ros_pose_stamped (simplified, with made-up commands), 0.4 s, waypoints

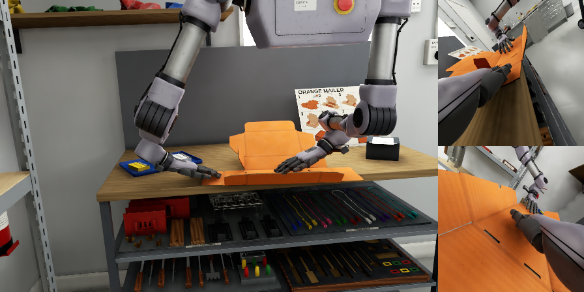R 288 -89 776, -6 24 -97, -5 97 24, 25, tips 56 104 74, 30 141 100, 5 147 109, -20 143 100, -44 122 85. L 303 301 769, 5 -24 -97, -20 95 -25, 28, tips 55 -104 74, 30 -142 98, 5 -152 104, -20 -145 97, -44 -122 85. Base. Camera -893 311 1214, 97 -8 -23, -10 -99 -4
right_pose: {position: {x: 0.2883, y: -0.0887, z: 0.7755}, orientation: {x: 0.028, y: -0.992, z: -0.121, w: 0.026}}
right_gripper: {position: 0.0248}
right_thumb: {thumb_x: 0.0557, thumb_y: 0.1042, thumb_z: 0.0740}
right_index: {index_x: 0.0300, index_y: 0.1413, index_z: 0.0997}
right_middle: {middle_x: 0.0050, middle_y: 0.1467, middle_z: 0.1089}
right_ring: {ring_x: -0.0199, ring_y: 0.1428, ring_z: 0.0998}
right_little: {little_x: -0.0442, little_y: 0.1216, little_z: 0.0853}
left_pose: {position: {x: 0.3031, y: 0.3015, z: 0.7689}, orientation: {x: -0.103, y: 0.987, z: -0.123, w: 0.014}}
left_gripper: {position: 0.0281}
left_thumb: {thumb_x: 0.0551, thumb_y: -0.1039, thumb_z: 0.0741}
left_index: {index_x: 0.0301, index_y: -0.1419, index_z: 0.0979}
left_middle: {middle_x: 0.0050, middle_y: -0.1521, middle_z: 0.1038}
left_ring: {ring_x: -0.0202, ring_y: -0.1451, ring_z: 0.0971}
left_little: {little_x: -0.0442, little_y: -0.1219, little_z: 0.0854}
base: {forward: 0.0000, left: 0.0000, turn_left: 0.000}

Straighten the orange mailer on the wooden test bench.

right_pose: {position: {x: 0.2869, y: -0.0917, z: 0.7828}, orientation: {x: 0.015, y: -0.994, z: -0.104, w: 0.027}}
right_gripper: {position: 0.0190}
right_thumb: {thumb_x: 0.0550, thumb_y: 0.1047, thumb_z: 0.0740}
right_index: {index_x: 0.0301, index_y: 0.1415, index_z: 0.0984}
right_middle: {middle_x: 0.0050, middle_y: 0.1384, middle_z: 0.1155}
right_ring: {ring_x: -0.0199, ring_y: 0.1438, ring_z: 0.0978}
right_little: {little_x: -0.0440, little_y: 0.1208, little_z: 0.0858}
left_pose: {position: {x: 0.3080, y: 0.3006, z: 0.7528}, orientation: {x: -0.095, y: 0.988, z: -0.121, w: 0.011}}
left_gripper: {position: 0.0292}
left_index: {index_x: 0.0300, index_y: -0.1434, index_z: 0.0970}
left_middle: {middle_x: 0.0050, middle_y: -0.1529, middle_z: 0.1015}
left_ring: {ring_x: -0.0203, ring_y: -0.1461, ring_z: 0.0952}
left_little: {little_x: -0.0438, little_y: -0.1216, little_z: 0.0857}
base: {forward: 0.0000, left: -0.0002, turn_left: 0.000}
